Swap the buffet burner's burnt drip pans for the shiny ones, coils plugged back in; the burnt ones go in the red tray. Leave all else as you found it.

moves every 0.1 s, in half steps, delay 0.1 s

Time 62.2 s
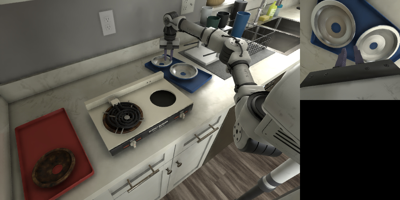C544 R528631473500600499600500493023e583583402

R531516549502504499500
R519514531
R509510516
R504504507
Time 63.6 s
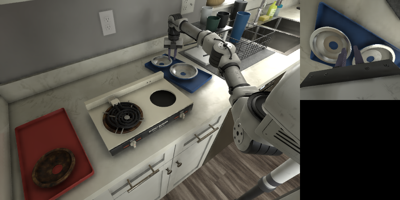C544 R533637482500600500600500491023e575587403

R503516503
hold
R500502500
hold
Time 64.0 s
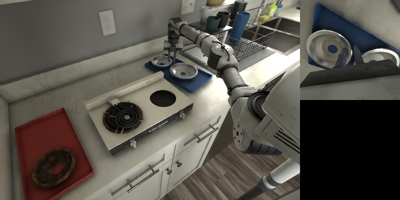C544 R533641483500600500600500491023e574589403

R500500500500500500477
R500500500
hold
hold
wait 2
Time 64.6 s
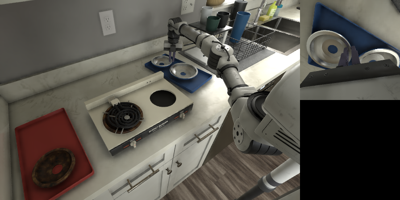C544 R533641483500600500600500491010e574589403

hold
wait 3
R500480497
R502458490
R513442468500496500500
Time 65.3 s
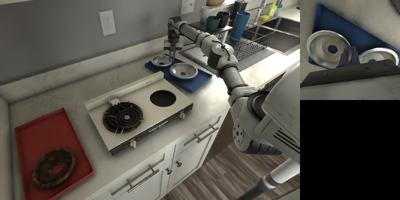C544 R533638483500600500600500491010e575587403

R523440441498490501500
R537452417498484501500
R544468403498482501500
R544478397498478501500
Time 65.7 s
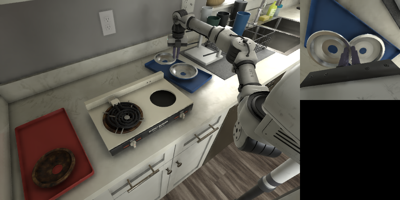C544 R538628470500600501600500499010e591582400

R543478396498476501500e604474456
R540480396497474500500
R535482392497474500500
R525488390497474500500
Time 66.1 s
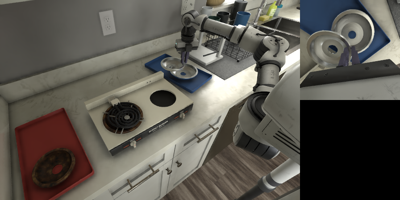C544 R548624445500600501598500519010e619576389

R514492389498472501500
R498494389498472501500
R482496389498474501500
R462498396497474500500
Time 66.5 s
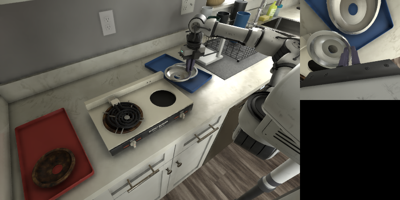C544 R549622425500600501594500535010e628575382

R448500405497476500500
R441500421498480501500
R443500438498484501500
R453498456498488501500
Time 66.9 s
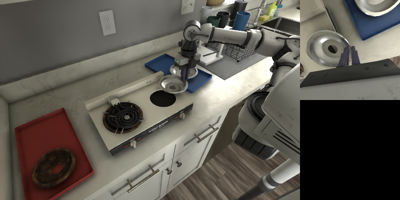C544 R538622405500600500586500551010e625573383

R466500472498492501500
R480500486
R490500495500498500500
hold
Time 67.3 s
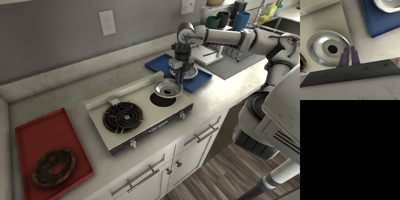C544 R533622401500600500584500554010e622573386

hold
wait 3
R502498499
hold
hold
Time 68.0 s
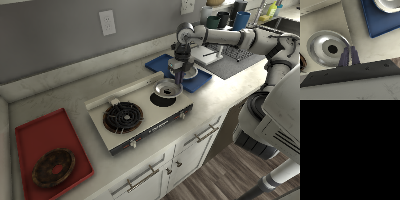C544 R533622401500600500584500554010e622573386

hold
R488506492498498501500
R476514484498496501500
R473528484500496500500
R478538487500496500500e486506512
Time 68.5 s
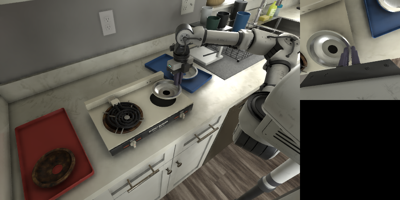C544 R530624399500600500583500556010e619574388

R488538492
R495532497
R499524498
R500516500
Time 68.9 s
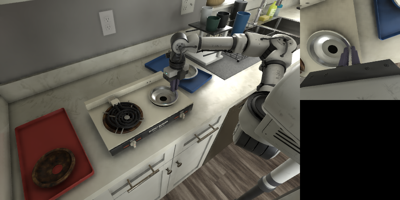C544 R528632398500600500582500557010e618576389

R500508500
R500504500500500500513
hold
hold
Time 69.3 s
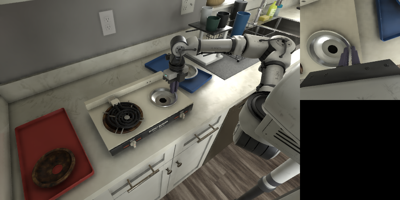C544 R527633398500600500582500557010e618576389

hold
hold
hold
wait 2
R496482498
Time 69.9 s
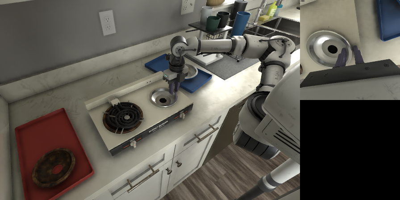C544 R528634398500600500582500557023e618576389

R485464494
R455460483
R426468474500500500523
R405478468
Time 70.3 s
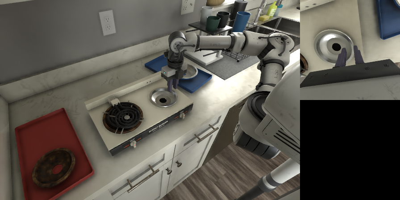C544 R521627395500600500582500557023e610572392

R398484466
R398488463
R398490463
R399490464e394500514
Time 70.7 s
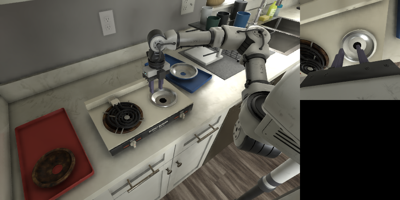C544 R503624389500600500582500557045e594569396

R399492464e391518513
R399496464e392516505
R401500466
R413500468503498500500
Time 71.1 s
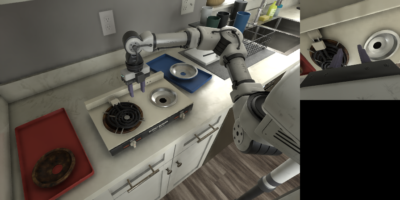C544 R479622380500600499582500557046e565571398

R428496474
R446496483
R461498488
R479500494
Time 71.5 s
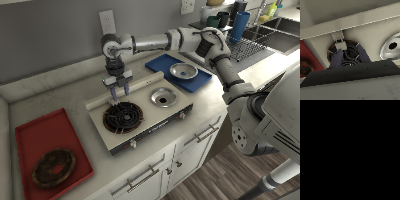C544 R466622375500600500582499557046e554570396

R492500496
hold
hold
hold
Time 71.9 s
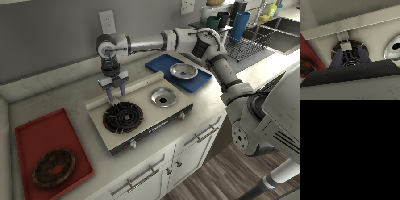C544 R463622374500600500582500557046e551571395

R489512496
R478524492
R481532493
R489528496
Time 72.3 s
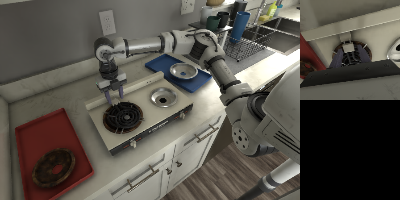C544 R460626373500600500582500557046e548573395

R499518498
R500506500
hold
R500500500500500500460
R500500500500500500460
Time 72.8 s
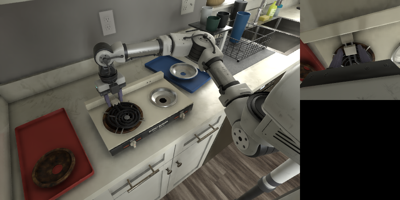C544 R460628373500600500582500557046e548574395

R500500500500500500460
hold
R500500500500500500464
hold
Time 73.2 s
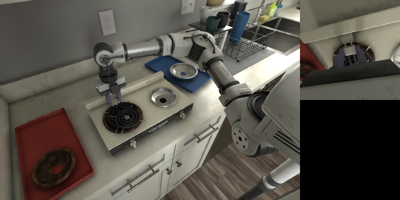C544 R460628373500600500582500557033e548574395

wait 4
R507484505
R516472513
R541472530
R566484547
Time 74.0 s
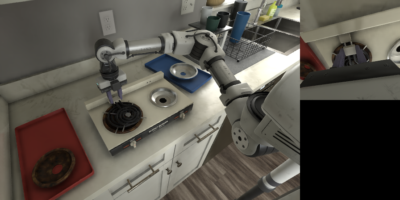C544 R462625375500600501582500557033e550572395

R580494558
R583500561
R583502561499502498500
R583504561
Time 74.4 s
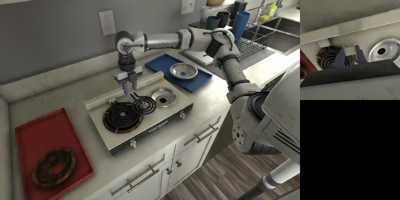C544 R481624389500600500582500557033e571573399

R583508561
R577512558
R567516551500502500500
R555518540
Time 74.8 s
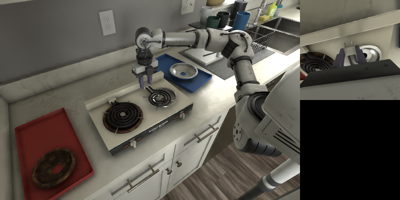C544 R495626400500600500582500557033e584575399

R539520527
R523522518
R509516508
R503508503
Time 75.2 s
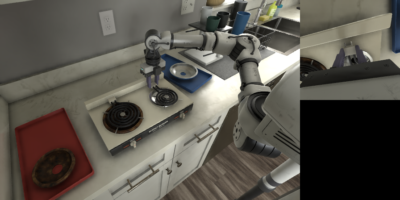C544 R502630405500600500583500556033e593578399

hold
hold
R499500498499500498500
hold
hold
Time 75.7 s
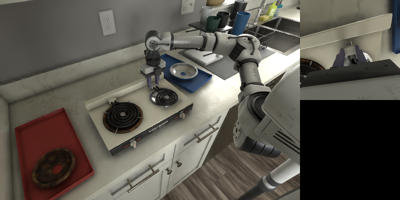C544 R502631405500600500583500556033e593578399

hold
R496502508
R490506516
R486506517
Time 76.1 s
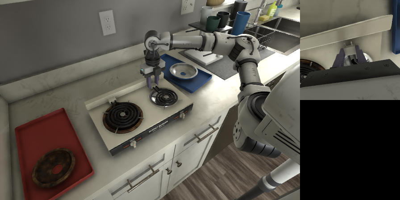C544 R501631407500600500583500556033e591579399

R487502516
R489502515
R489504517
R489504515
